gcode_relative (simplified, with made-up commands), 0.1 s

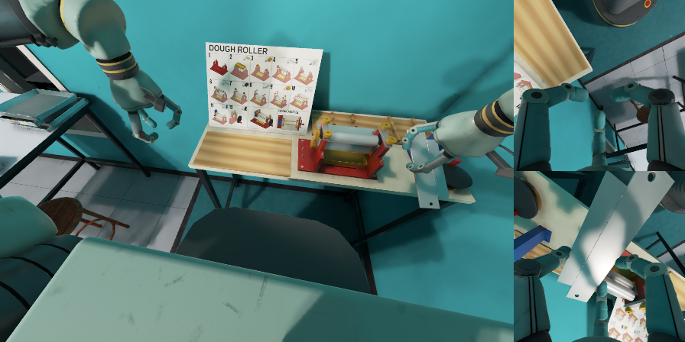R 439 -343 177, 29 -1 -96, -8 100 -3, 64, tips 0 -54 147, 25 20 145, -27 21 145. L 391 327 199, 0 -1 -100, -100 -5 0, 35, tips 0 26 133, 22 -13 132, -22 -13 133. Base. Camera 95 12 514, 56 10 -82, 18 -98 0

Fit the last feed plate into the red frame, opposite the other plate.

T1 G91 G1 X3.9 Y14.8 Z-5.6 A-2.9 B-1.0 C7.9 S49.3
T2 G91 G1 X0.0 Y0.0 Z0.0 A0.0 B0.0 C0.0 S35.7
